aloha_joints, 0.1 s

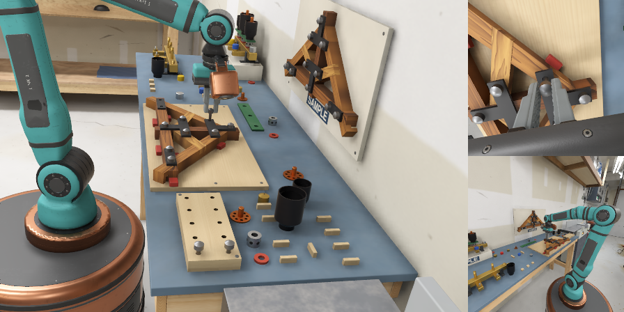R joints 27 -16 121 0 75 76, 437 -189 85, 0 0 -100, 98 -22 0, 16. Base. Camera -62 -1352 560, 41 80 -44, 91 -40 10
[0.468, -0.282, 2.108, 0.005, 1.314, 1.320, 0.15, 0.000, 0.000, 0.000]

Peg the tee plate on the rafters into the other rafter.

[0.469, -0.279, 2.124, 0.006, 1.295, 1.319, 0.00, 0.000, 0.000, 0.000]
